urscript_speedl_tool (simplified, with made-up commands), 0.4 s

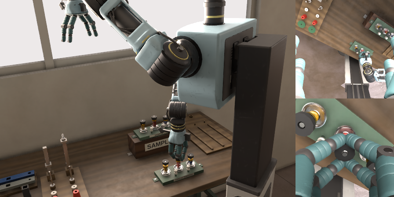R 95 692 1029, -1 100 0, 50 0 86, 0, tips 19 -5 130, 19 7 131, -19 6 130, -19 -6 131. L -274 171 1112, 0 100 0, 60 0 80, 112, tips 19 66 131, 19 -66 131, -19 -66 131, -19 66 131. Base. Camera 777, -2 37 93, 100 5 0

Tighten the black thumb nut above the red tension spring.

right: speedl(in_tool([0.000, 0.000, -0.001, -0.01, -0.01, 1.53]), a=5)
right: rq_move(255)
right: set_thumb([0.000, 0.005, 0.000])
right: set_index([0.000, -0.002, -0.001])
right: set_middle([0.000, -0.003, 0.000])
right: set_ring([0.000, 0.003, 0.000])
left: speedl(in_tool([0.000, 0.000, 0.000, 0.00, 0.00, 0.00]), a=5)
left: rq_move(0)
left: set_thumb([0.000, 0.000, 0.000])
left: set_index([0.000, 0.000, 0.000])
left: set_middle([0.000, 0.000, 0.000])
left: set_ring([0.000, 0.000, 0.000])
set_base([0.000, 0.000, 0.000])
